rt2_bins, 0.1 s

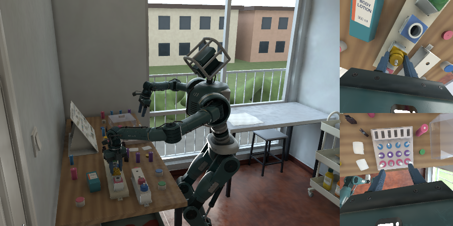R 444 -318 200, 26 -4 -96, 33 -94 13, 62. L 579 309 98, 0 -1 -100, -87 -50 0, 38. Base. Camera 431 1626 853, -9 -94 -32, -100 10 1

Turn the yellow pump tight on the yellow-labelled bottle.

0 128 128 128 128 128 128 111 128 128 128 128 128 88 202 128 128 128
